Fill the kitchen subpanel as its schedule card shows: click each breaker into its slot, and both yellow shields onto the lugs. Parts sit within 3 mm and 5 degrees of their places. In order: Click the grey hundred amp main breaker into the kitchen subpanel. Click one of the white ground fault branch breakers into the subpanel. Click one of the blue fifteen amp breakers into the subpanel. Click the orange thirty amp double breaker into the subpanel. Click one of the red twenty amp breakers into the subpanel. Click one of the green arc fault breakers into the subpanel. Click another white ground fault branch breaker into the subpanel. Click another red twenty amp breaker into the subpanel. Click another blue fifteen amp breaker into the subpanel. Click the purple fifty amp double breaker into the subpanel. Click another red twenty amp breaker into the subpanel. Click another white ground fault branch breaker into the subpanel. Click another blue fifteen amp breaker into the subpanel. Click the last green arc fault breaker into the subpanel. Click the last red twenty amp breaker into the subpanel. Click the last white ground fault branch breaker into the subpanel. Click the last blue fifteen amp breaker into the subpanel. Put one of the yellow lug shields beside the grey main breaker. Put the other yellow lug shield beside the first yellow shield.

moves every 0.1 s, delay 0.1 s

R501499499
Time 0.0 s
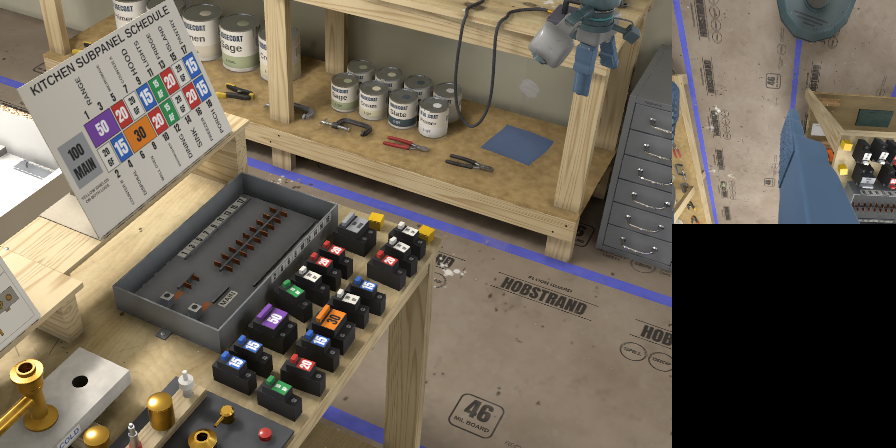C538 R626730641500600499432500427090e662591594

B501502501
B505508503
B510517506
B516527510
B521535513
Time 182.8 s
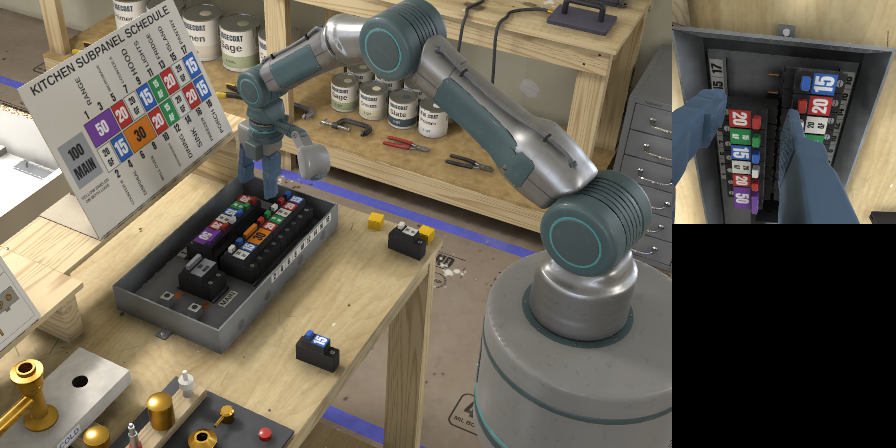C538 R471779624499600500570500429057e532663571

R539498491499555500500
R538498491499556500500
R538498491499556500500
R538498490500556500500
R539498490500556500500
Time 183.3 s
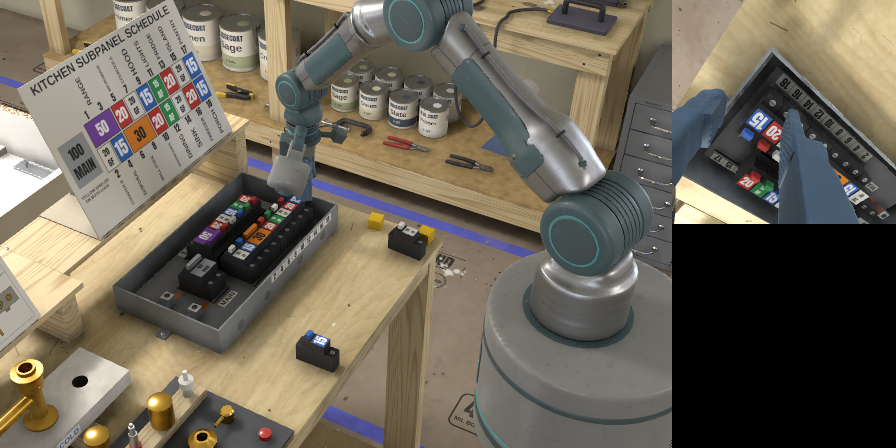C538 R490779620500600500482500402057e541651569

R539499490500556500500
R540499490499556500500
R540500490499556500500
R540500490500556500500
R539501490500555500500
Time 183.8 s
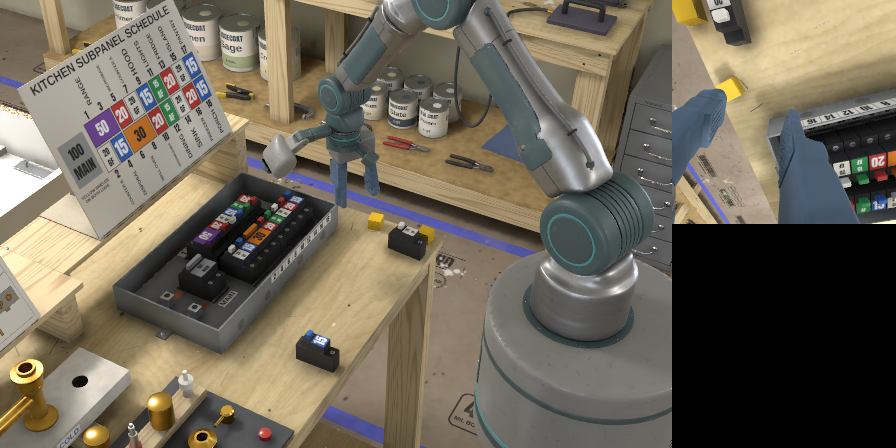C538 R510779615500600500407500462057e550641569

R537501491500552500500
R534502492500546500500
R530504493500536499500
R525505493500525499500
R519507494501514499500
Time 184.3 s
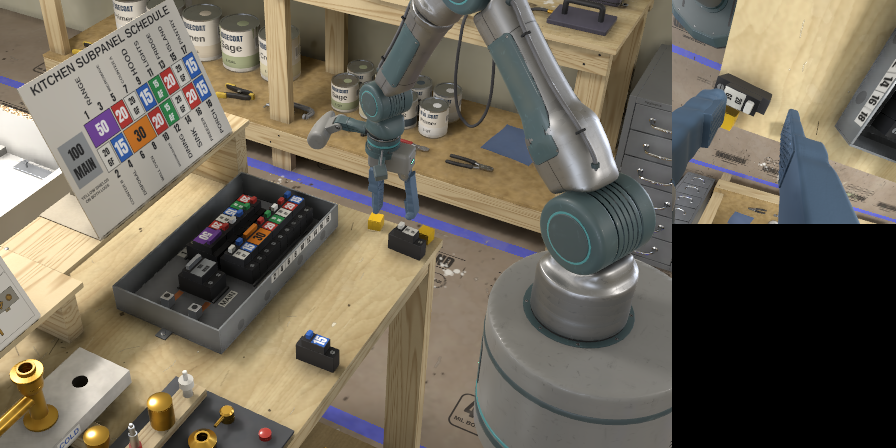C538 R529781611500600500413500549057e559636569

R513507495501506500500
R507504497
hold
hold
hold
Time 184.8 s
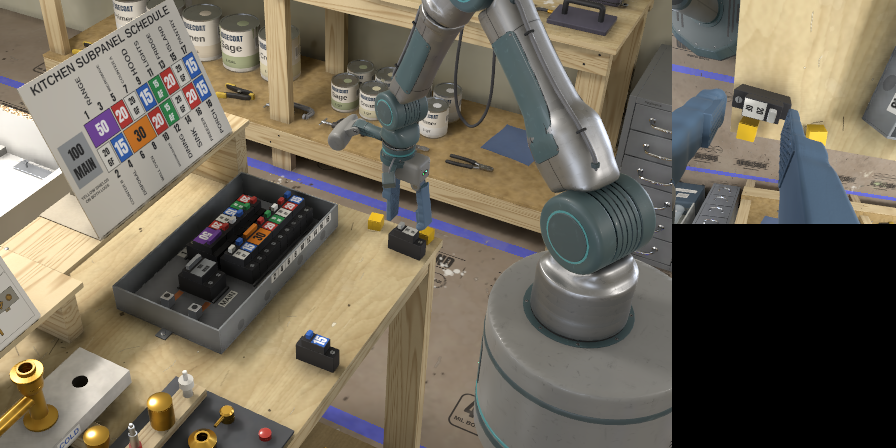C538 R534783610499600500418499557057e560636570

hold
R500505498
R499512498
R499518498
R500519498
R502516497
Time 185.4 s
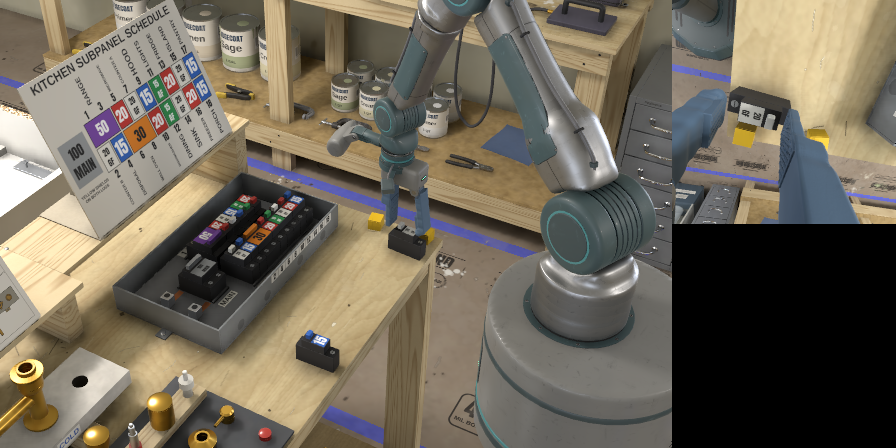C538 R533788610500600500417500556057e558639572

R503510497500500500500
R503504498
hold
hold
R500499498500500500485
